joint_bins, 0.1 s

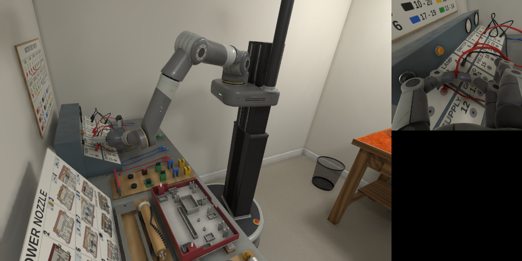R joints -39 73 -14 87 105 -67 108, 748 88 128, 72 -63 -30, -69 -65 -30, 4, tips 0 -16 158, 30 93 177, 0 11 161, -30 93 177. Torso joints 919. Base. Camera 566 1036 609, -26 -87 -43, -96 26 6

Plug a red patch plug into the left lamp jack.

128 128 128 128 128 128 128 0 128 130 127 128 129 128 128 126 126 128 129 128 128 128 128 128
